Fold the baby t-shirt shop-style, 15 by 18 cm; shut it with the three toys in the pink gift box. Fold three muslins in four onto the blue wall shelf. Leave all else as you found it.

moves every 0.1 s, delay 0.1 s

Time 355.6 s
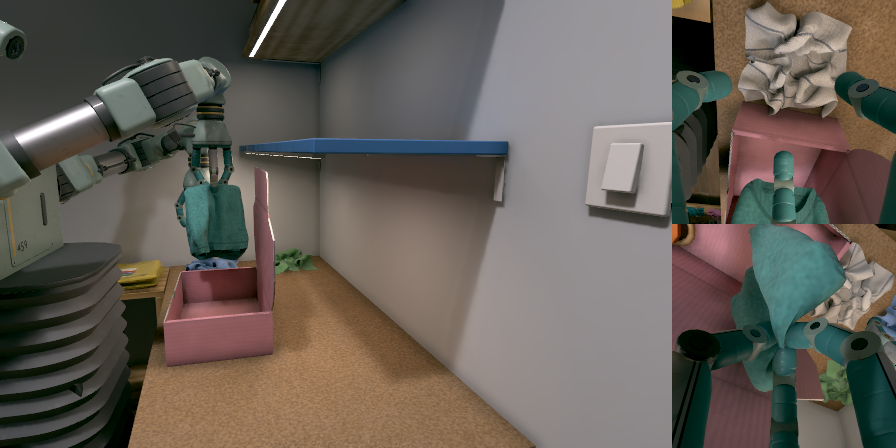C510 R429523491500600500469500595002t500488645i508503643m494504643e428480422 L408551534500600500553500585081t500548647i542475647m459476646e350505571

hold
hold
hold
hold
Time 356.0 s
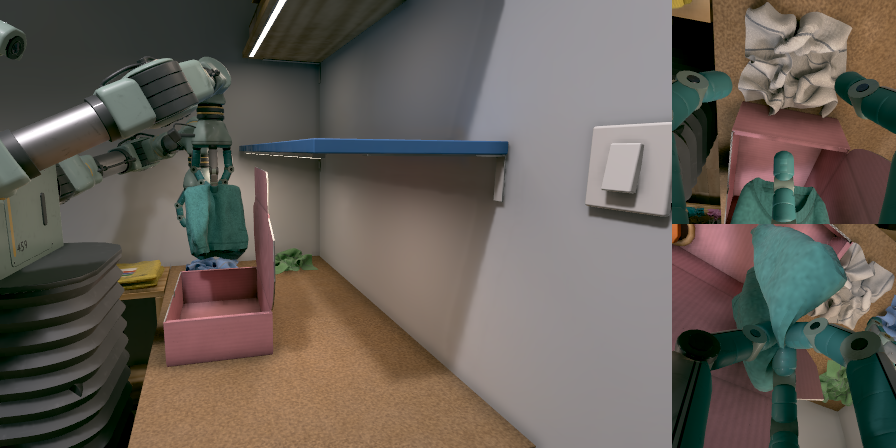C510 R429523491500600500469500595002t500488645i508503643m494504643e428480422 L408551534500600500553500585081t500548647i542475647m459476646e350505571

R499500499
R499502500
R500505502
R500507504501501500500
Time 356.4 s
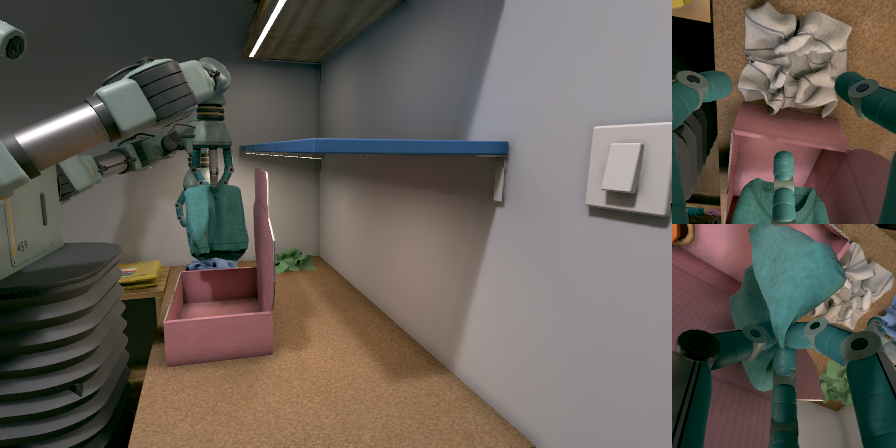C510 R429524492500600500469500595002t500488645i508503643m494504643e428481423 L408551534500600500553500585081t500548647i542475647m459476646e350505571

R500510506
R500512507502501501500
R500513506502502501500
R500512506
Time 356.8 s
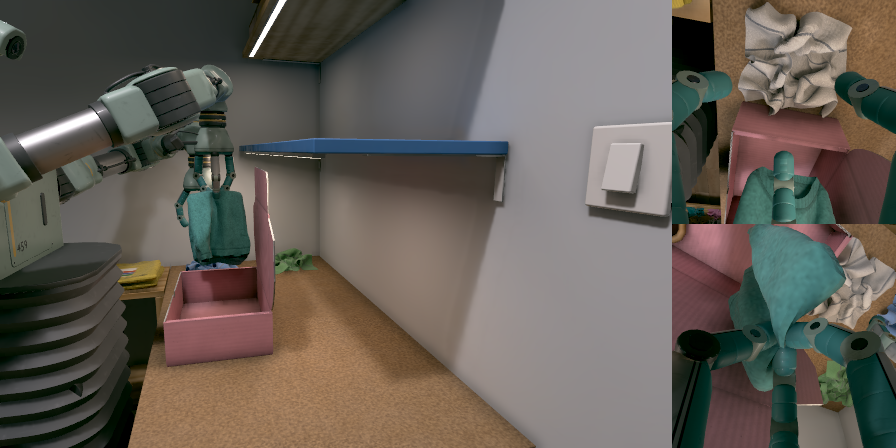C510 R429528494500600502470498595002t500488645i508503643m494504643e429483424 L408551534500600500553500585081t500548647i542475647m459476646e350505571

R500512505502501500500
R500513504503501500500
R499514503503501501500
R499513502503501501500
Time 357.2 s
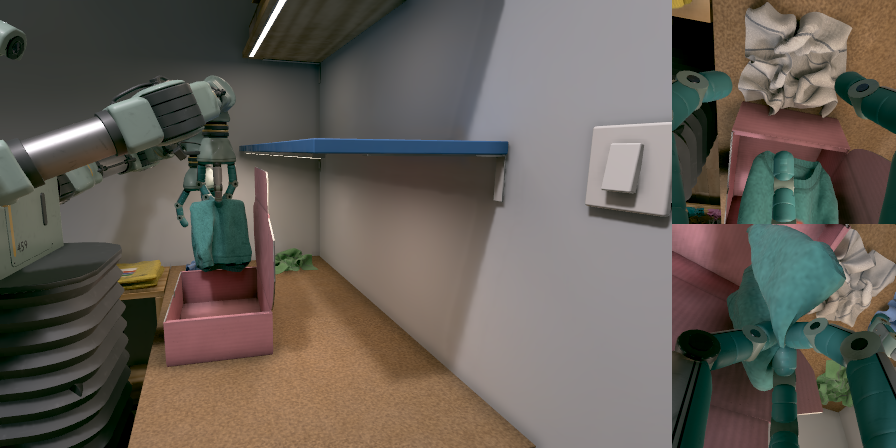C510 R430533497499600504472496596002t500488645i508503643m494504643e431488425 L408551534500600500553500585081t500548647i542475647m459476646e350505571

R499513501503500501500
R499513500504500500500
R499514500504500501500e510521496
R499515500504501501500
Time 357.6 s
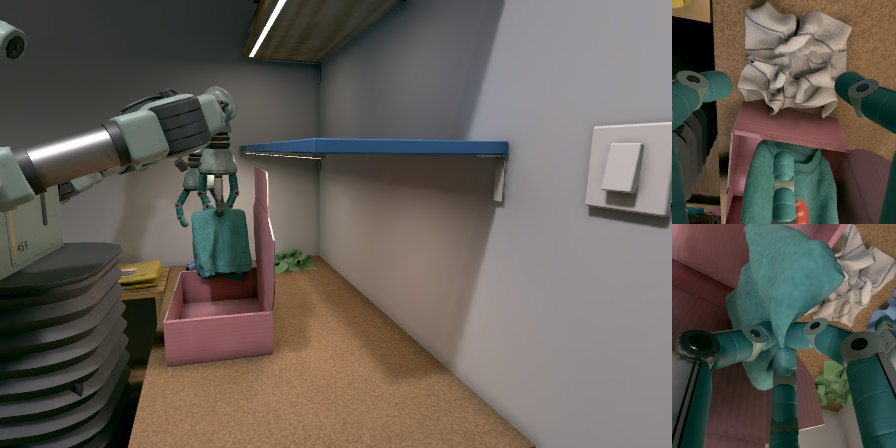C510 R430540498498600509473491596002t500488645i508503643m494504643e435495423 L408551534500600500553500585081t500548647i542475647m459476646e350505571

R499515500504501501500
R498515500505500501500
R498515499505500501500
R499515499505500501500
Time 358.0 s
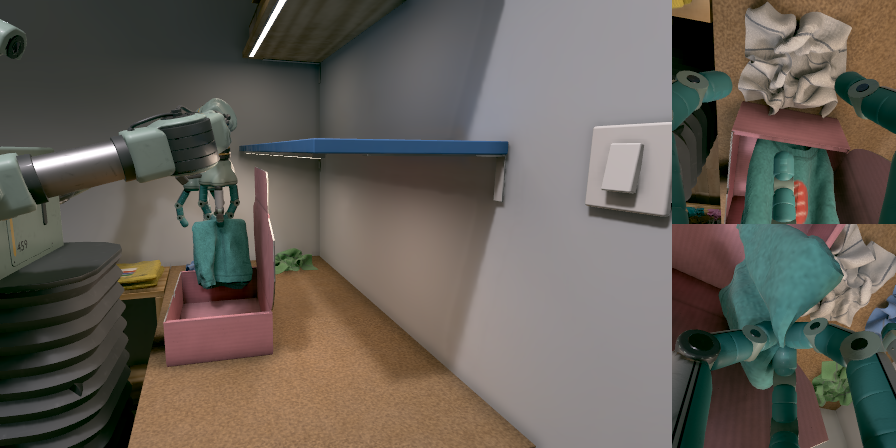C510 R430545499497599514473486595002t500488645i508503643m494504643e437501422 L408551534500600500553500585081t500548647i542475647m459476646e350505571

R499514499505500501500
R499514499505500501500
R499513498505500501500
R499512498505500501500
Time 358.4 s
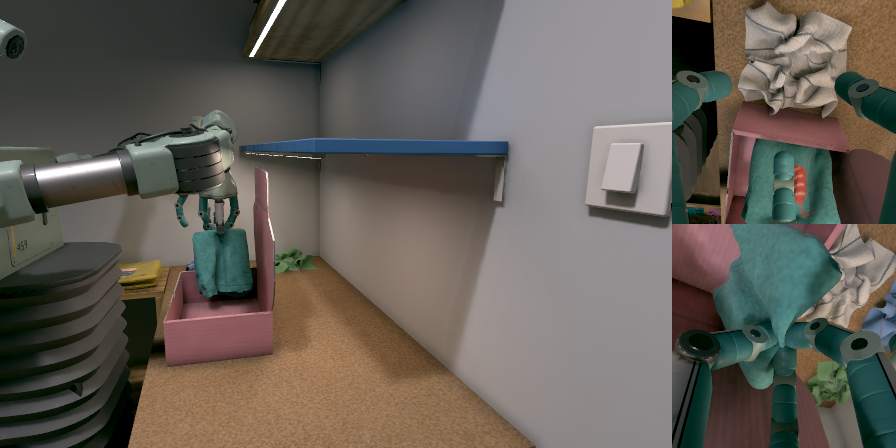C510 R429551499495598520474479594002t500488645i508503643m494504643e441508419 L408551534500600500553500585081t500548647i542475647m459476646e350505571

R499512496505500501500
R500511494505500501500
R502511491505500501500
R502510489505500502500
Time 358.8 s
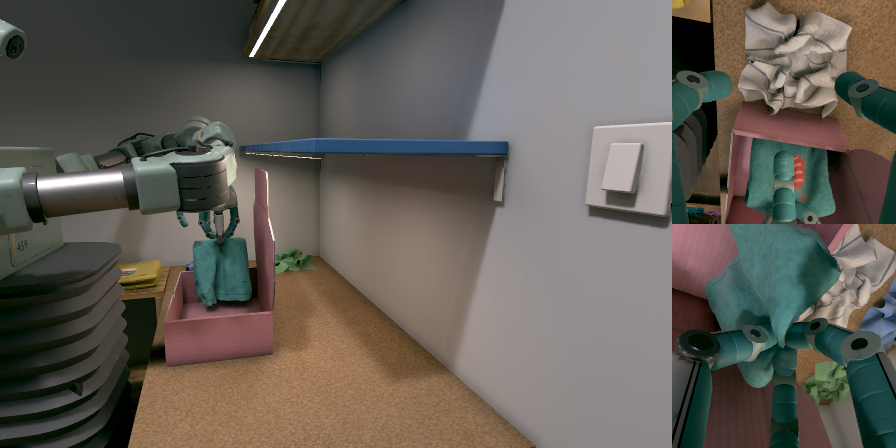C510 R429556499494596527474473593002t500488645i508503643m494504643e443514415 L408551534500600500553500585081t500548647i542475647m459476646e350505571

R503510487505500502500
R503510486504500501500
R503510485504500501500
R503509485
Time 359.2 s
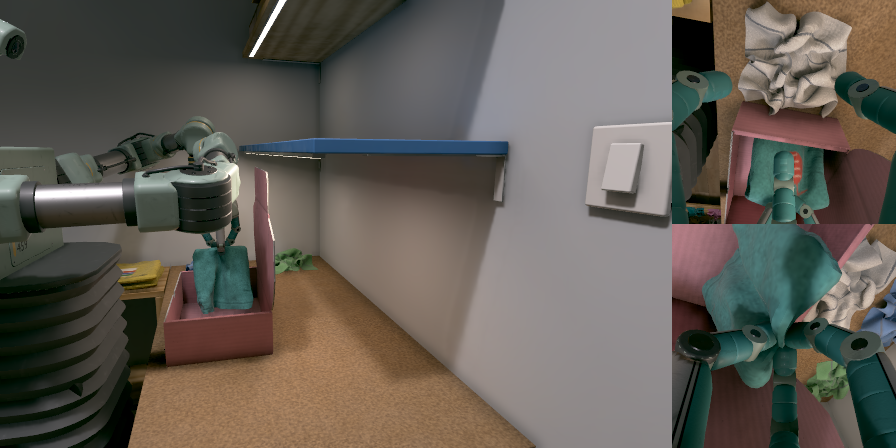C510 R431561495492594532475467591002t500488645i508503643m494504643e447521408 L408551534500600500553500585081t500548647i542475647m459476646e350505571

R503510485503500501500
R502509486
R502510487502500500500
R502509487
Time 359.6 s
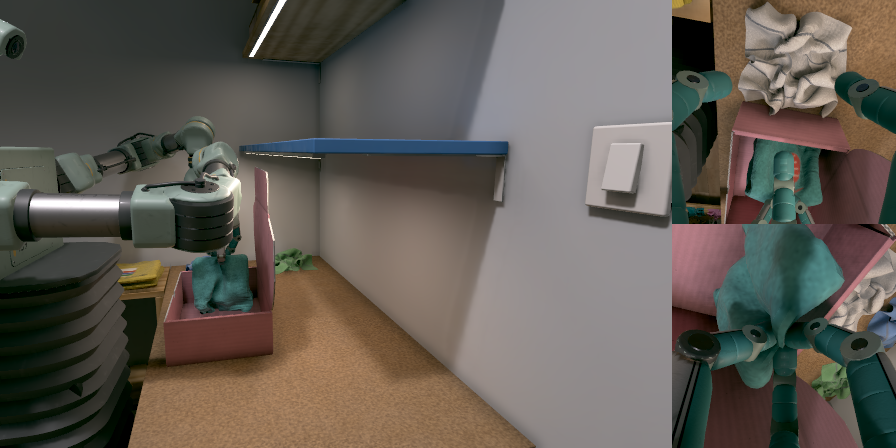C510 R432565490491593536475463589002t500488645i508503643m494504643e449526401 L408551534500600500553500585081t500548647i542475647m459476646e350505571

R502510488501500500500
R502510488
R502510488
R502510488
